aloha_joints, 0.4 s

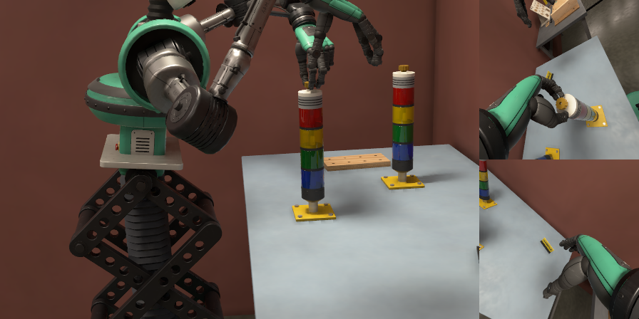R joints 29 72 29 120 81 -110 22, 379 -399 426, 0 1 -100, 100 0 0, 96, tips 15 -12 123, 21 106 124, 4 106 125, -13 107 122, -28 104 102. L joints 117 30 -91 109 108 -56 2, 393 -77 338, 0 0 -100, -22 98 0, 33, tips 15 -23 125, 24 -71 125, 6 -71 125, -10 -40 65, -21 -39 59. Torso joints 238. Base. Camera 33 -1574 580, 11 96 -27, 99 -13 -6
[2.048, 0.532, -1.584, 1.911, 1.885, -0.983, 0.039, 0.34, 0.015, -0.023, 0.125, 0.024, -0.071, 0.125, 0.006, -0.071, 0.125, -0.010, -0.040, 0.065, -0.021, -0.039, 0.059, 0.513, 1.261, 0.508, 2.095, 1.422, -1.912, 0.383, 1.00, 0.015, -0.012, 0.123, 0.021, 0.106, 0.124, 0.004, 0.106, 0.125, -0.013, 0.107, 0.122, -0.028, 0.104, 0.102, 0.238, 0.000, 0.000, 0.000]

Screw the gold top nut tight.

[2.368, 0.408, -1.772, 2.062, 1.536, -1.091, 1.241, 0.34, 0.016, -0.023, 0.124, 0.024, -0.071, 0.125, 0.006, -0.072, 0.125, -0.010, -0.040, 0.066, -0.021, -0.039, 0.059, 0.519, 1.268, 0.507, 2.093, 1.428, -1.912, 0.385, 1.00, 0.015, -0.012, 0.123, 0.021, 0.106, 0.124, 0.004, 0.106, 0.125, -0.013, 0.107, 0.122, -0.028, 0.104, 0.102, 0.237, 0.000, 0.000, 0.000]
